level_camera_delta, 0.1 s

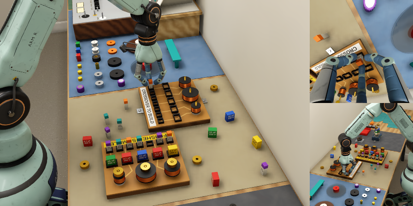R -53 755 1061, 0 100 -5, 75 4 66, 22, tips 0 -21 146, 14 8 145, -17 11 146. Base. Camera 809, -3 63 78, 100 5 0

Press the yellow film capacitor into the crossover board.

R500499500500500500505t500498500i504502501m498500500 B500500500
